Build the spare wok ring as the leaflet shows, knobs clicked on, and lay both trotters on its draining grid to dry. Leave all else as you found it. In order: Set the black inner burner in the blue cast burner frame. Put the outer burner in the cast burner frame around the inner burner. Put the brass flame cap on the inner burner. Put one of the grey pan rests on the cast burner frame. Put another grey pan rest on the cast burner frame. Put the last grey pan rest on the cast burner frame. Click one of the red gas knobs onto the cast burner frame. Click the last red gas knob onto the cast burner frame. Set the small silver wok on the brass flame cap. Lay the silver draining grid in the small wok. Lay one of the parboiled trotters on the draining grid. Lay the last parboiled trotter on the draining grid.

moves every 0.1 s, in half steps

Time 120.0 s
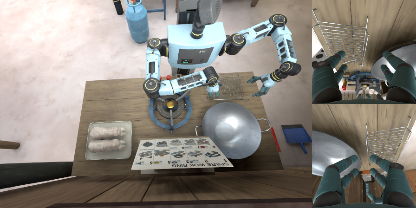C569 R580717352540592500513495599027t518478631i519522631m481522631r481479631e483675339 L648726361466594495511499401083t518550631i519450631m481451631r481550631e666673440

hold
hold
hold
R492498492500504500500 L500496492500494498500t500489500i500510500m500510500r500489500
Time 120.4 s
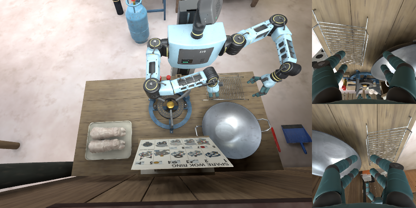C569 R580717352540592500513495599027t518478631i519522631m481522631r481479631e483675339 L648726361466594495511499401083t518550631i519450631m481451631r481550631e666673440

R485498477500512502500 L507494478500488498500t500488500i500512500m500512500r500488500
R470496449499526504500 L514488454501472494500t500488500i500511500m500512500r500488500
R454496424500542508500 L521484430502456491500t500488500i500511500m500512500r500488500
R440496397501562512500 L527480408505436487500t500488500i500512500m500512500r500488500
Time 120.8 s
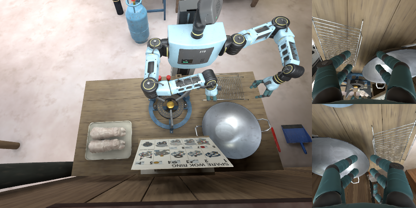C569 R576717343537593494529495596027t518478631i519522631m481522631r481479631e480674340 L651724353471595491528499404053t518533631i519464631m481465631r481535631e668673436

R427498377503580514500 L532480395509420484500t500488500i500512500m500512500r500488500
R426500369505594515500 L533480390510410481500t500495500i500512500m500511500r500489500
R425504365508600517500e488480503 L533482390512404481500t500495500i500506500m500506500r500495500
R425510365510602516500e502480502 L533486390515402482500t500499500i500502500m500502500e512520380
